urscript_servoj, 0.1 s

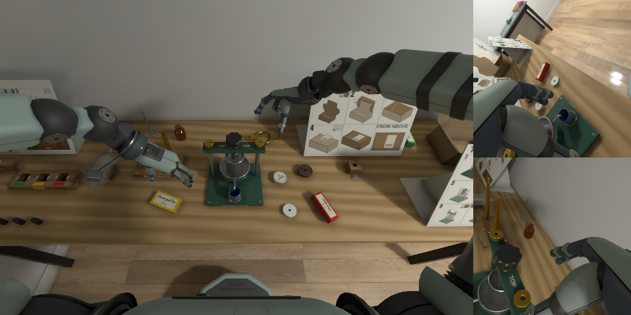R joints 135 34 39 96 11 -30 -33, 536 -91 308, -25 36 -90, 83 56 0, 81, tips 13 -8 104, 20 87 105, 5 87 106, -8 34 55. L joints 153 42 17 123 10 -40 -102, 377 169 250, 0 0 -100, 10 100 0, 81, tips 12 10 103, 20 -89 104, 6 -90 105, -8 -34 55. Torso joints 822. Base. Head 0 54. Camera 128 0 695, 59 0 -81, 0 -100 0
servoj([2.3479, 0.5933, 0.6756, 1.6793, 0.2004, -0.5243, -0.5826]) # right
rq_move(0) # right
set_thumb([0.013, -0.008, 0.104]) # right
set_index([0.020, 0.087, 0.105]) # right
set_middle([0.005, 0.087, 0.106]) # right
set_ring([-0.008, 0.034, 0.055]) # right
servoj([2.6760, 0.7291, 0.2993, 2.1504, 0.1759, -0.6994, -1.7767]) # left
rq_move(0) # left
set_thumb([0.012, 0.010, 0.103]) # left
set_index([0.020, -0.089, 0.104]) # left
set_middle([0.006, -0.090, 0.105]) # left
set_ring([-0.008, -0.034, 0.055]) # left
set_torso([0.822])
set_base([0.000, 0.000, 0.0000])
set_head([0.0004, 0.9426])

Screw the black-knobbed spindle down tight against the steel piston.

servoj([2.3091, 0.6947, 0.6794, 1.6001, 0.1469, -0.6917, -0.5765]) # right
set_thumb([0.012, -0.011, 0.103]) # right
set_index([0.020, 0.090, 0.104]) # right
set_middle([0.005, 0.089, 0.106]) # right
set_index([0.020, -0.090, 0.105]) # left
set_middle([0.005, -0.090, 0.105]) # left
set_base([0.000, 0.000, -0.0001])
set_head([0.0014, 0.9396])
